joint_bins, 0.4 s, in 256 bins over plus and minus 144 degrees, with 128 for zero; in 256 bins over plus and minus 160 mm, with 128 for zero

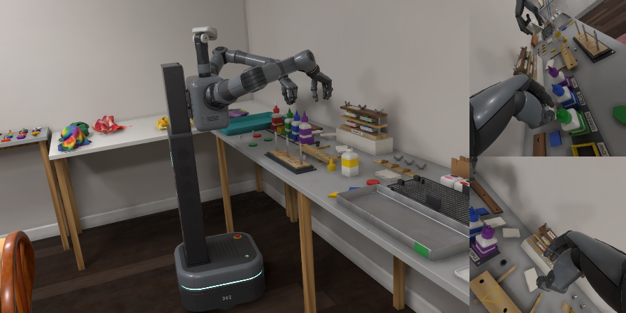R joints 84 95 -69 125 91 -58 31, 560 -227 270, 1 -1 -100, 92 39 0, 44, tips 17 17 123, 26 77 125, 6 77 124, -13 40 67. L joints 108 86 -101 121 123 -43 -23, 521 144 196, 0 0 -100, -39 92 0, 4, tips 17 -36 123, 24 -57 124, 6 -57 124, -14 -42 57. Torso joints 587. Base. Camera -246 -2224 669, 17 94 -29, 97 -21 -10

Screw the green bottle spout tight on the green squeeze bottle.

128 128 128 128 128 128 128 117 128 128 128 128 128 128 128 128 128 128 128 128 127 129 127 130 126 130 129 0 128 128 128 128 128 128 128 128 128 128 128 128 128 128 128 128
